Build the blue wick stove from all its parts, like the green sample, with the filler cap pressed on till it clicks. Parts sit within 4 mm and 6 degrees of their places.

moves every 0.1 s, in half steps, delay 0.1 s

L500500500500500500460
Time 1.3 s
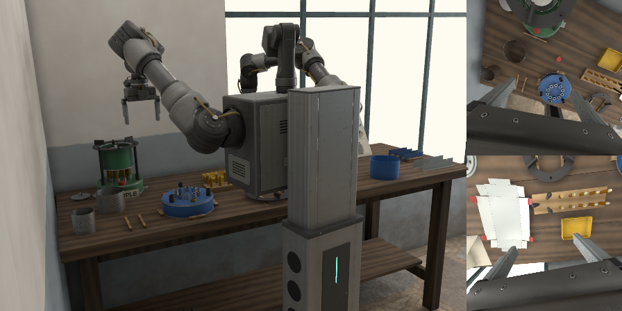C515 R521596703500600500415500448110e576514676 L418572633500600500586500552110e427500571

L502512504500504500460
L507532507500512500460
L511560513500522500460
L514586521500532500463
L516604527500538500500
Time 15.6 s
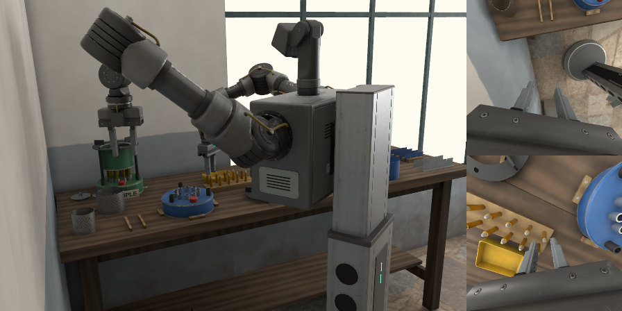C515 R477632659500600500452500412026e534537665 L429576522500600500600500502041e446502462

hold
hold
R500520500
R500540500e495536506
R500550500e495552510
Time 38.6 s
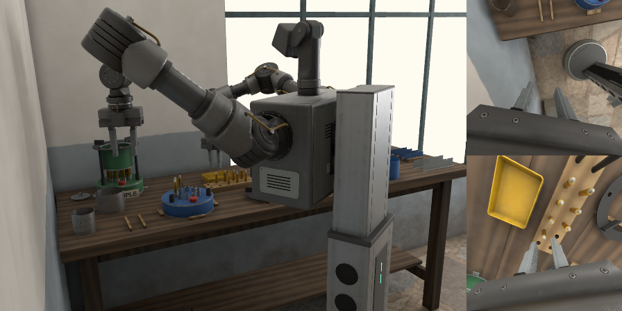C515 R482631672500600500588500452026e540538669 L429576522500600500600500502041e446502463

hold
hold
R500520500
R500540500
R502550500e493542507
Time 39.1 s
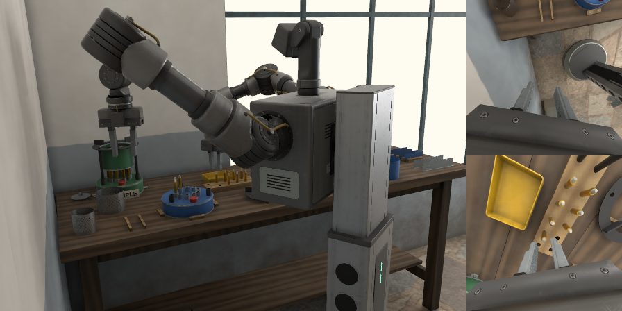C515 R482633672500600500588500452026e540539669 L429576522500600500600500502041e446502463

R500542500
R500526500
R502510500
hold
R500500500500500500474
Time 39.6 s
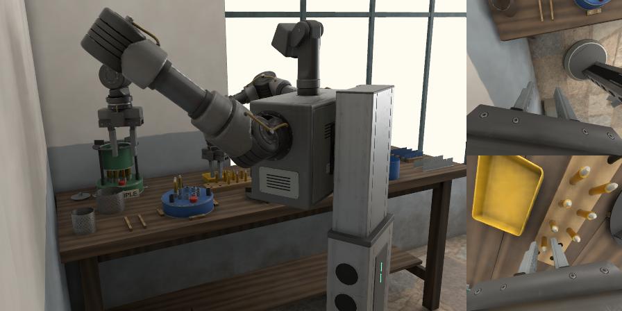C515 R482641672500600500588500452026e539546670 L429576522500600500600500502041e446502463

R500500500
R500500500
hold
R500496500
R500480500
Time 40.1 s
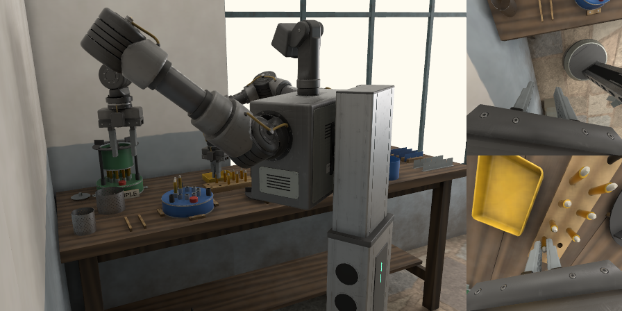C515 R482641672500600500588500452010e539546671 L429576522500600500600500502041e446502463

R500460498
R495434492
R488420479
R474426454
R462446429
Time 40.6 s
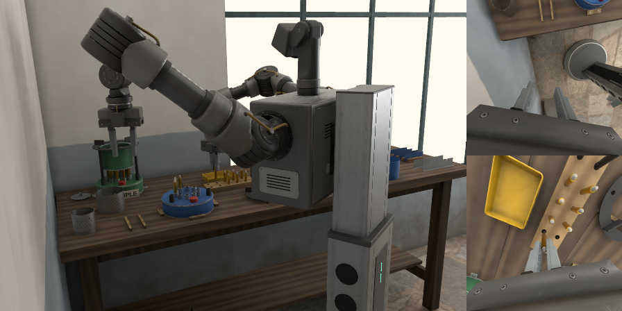C515 R481628670500600500588500452011e539537668 L429576522500600500600500502041e446502463

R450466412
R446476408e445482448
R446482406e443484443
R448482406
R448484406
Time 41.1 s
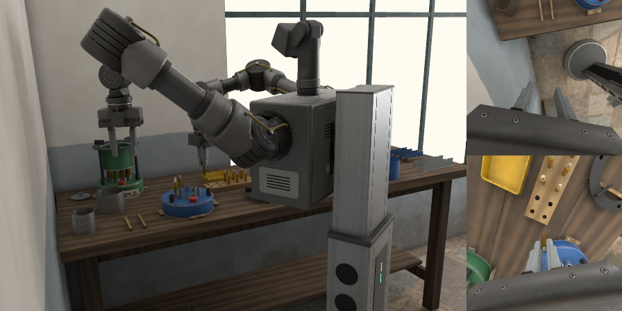C515 R470621650500600500588500452010e528533658 L428576522500600500600500502041e446502463

R448484408
R453496416
R460508427
R474522452
R488526479
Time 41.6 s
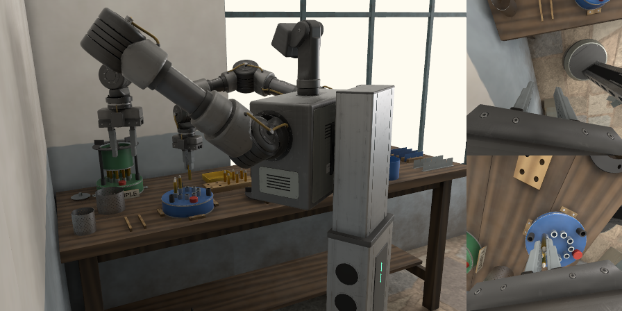C515 R457619627500600500588500452010e514534642 L429576522500600500600500502041e446502463

R498520496
hold
hold
hold
hold
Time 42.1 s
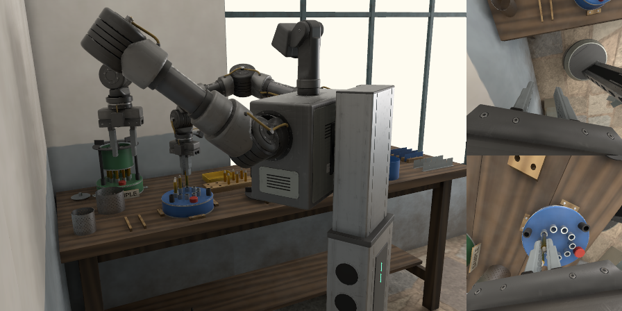C515 R456623626500600500588500452010e514536642 L429576523500600500600500502041e446502463

hold
R500502502
R500504502
R500508500
R500510498
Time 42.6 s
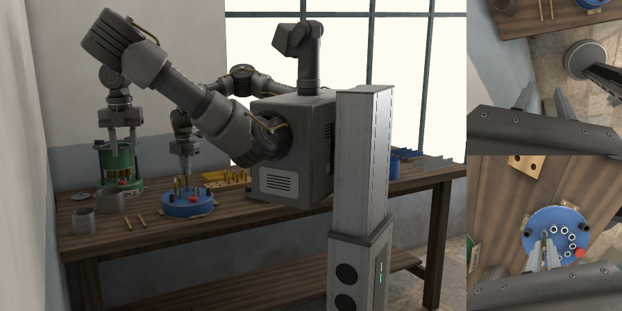C515 R456623626500600500588500452010e513537642 L429576522500600500600500502041e446502463

R500510500
R500510500
R500510500
R502510500
R502510500
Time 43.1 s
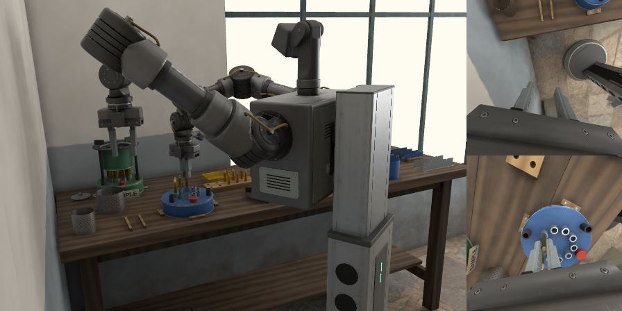C515 R456625626500600500588500452010e513538642 L429576522500600500600500502041e446502463

R500510500
R500510500
R500510500
R500508500500500500510
R500504500500500500508
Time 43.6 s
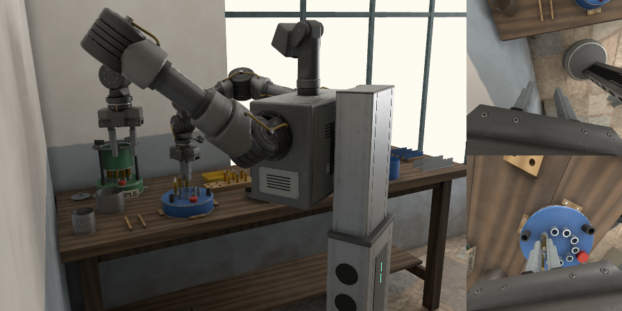C515 R456628626500600500588500452010e513540642 L429576522500600500600500502041e446502463

hold
hold
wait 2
R500480500
R502456502
R509428509500498500500e520436496
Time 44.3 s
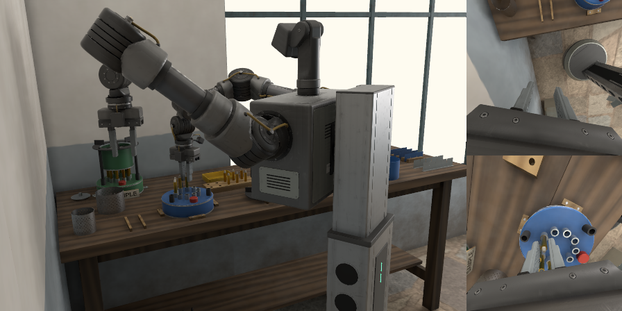C515 R456628626500600500588500452018e513540642 L429576522500600500600500502041e446502463

R522418522500496500508e532420503
R546442546500494500500
R568484568500490500500
R577518582500488498500
R578526586498488498500
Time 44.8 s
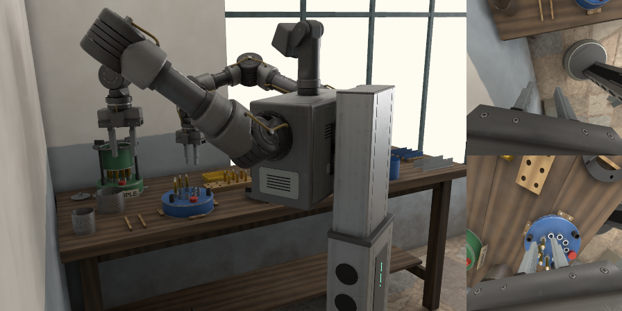C515 R464614634500600500590501456026e522527648 L429576522500600500600500502041e446502463

R577528582500488500500
R579528580500488500500e572506564
R579528578500488500500e571504556
R579528580500490500500
R571536574500490500500
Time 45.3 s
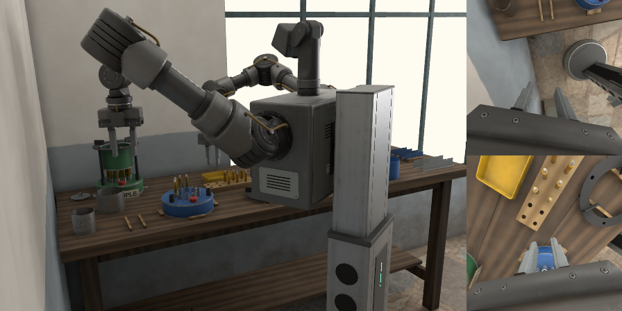C515 R485622656500600500594500466026e544529669 L429576522500600500600500502041e446502463

R560542563500490500500
R538544541
R517536517
R504522504
hold
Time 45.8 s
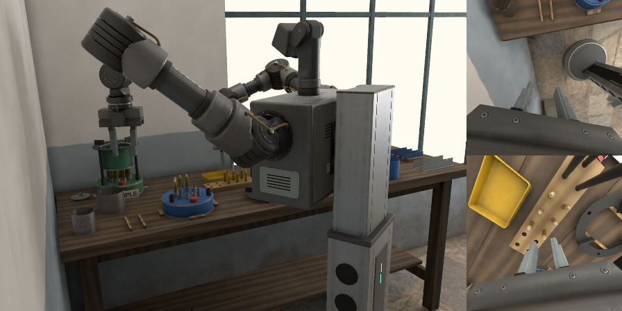C515 R496631667500600500596500471026e551534675 L429576523500600500600500502041e446502463

hold
R500500500
hold
R500512500
R500530500
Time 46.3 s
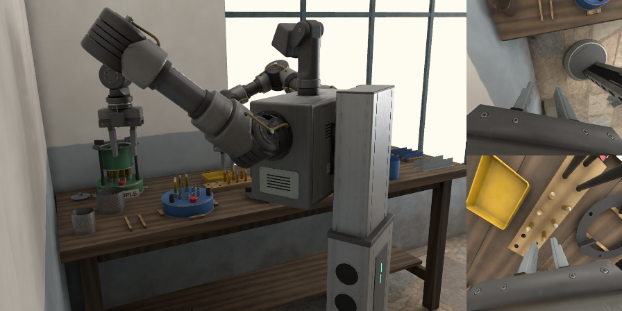C515 R496632667500600500596500471026e551535675 L429576522500600500600500502041e446502463

R500544500
R500546500
R500534500
R500518500
hold
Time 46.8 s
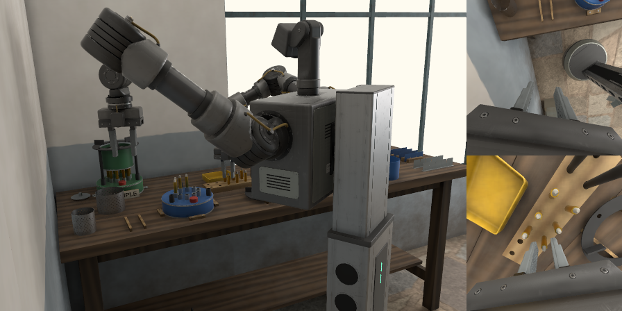C515 R496641667500600500596500471026e549541676 L429576522500600500600500502041e446502463

hold
R500498500500500500474
R500500500
hold
hold
